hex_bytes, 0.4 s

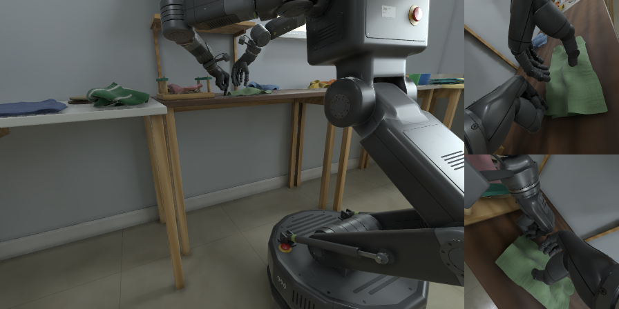R 40 12 1118, 0 100 0, -73 0 68, 43, tips 15 18 124, 21 76 125, 4 76 125, -12 77 122, -28 78 109. L -36 56 1139, 9 98 15, -50 17 -85, 0, tips 21 -44 80, 19 -39 121, 6 -44 74, -10 -40 66, -22 -39 60. Base. Camera 848, -1 32 95, 100 3 0

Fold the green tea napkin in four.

8008008008008008008CF8008008008008008008008008008008008008008008007FF7F27AE800800800FFF8008008007F17DD812800800800800800800800800800800800800
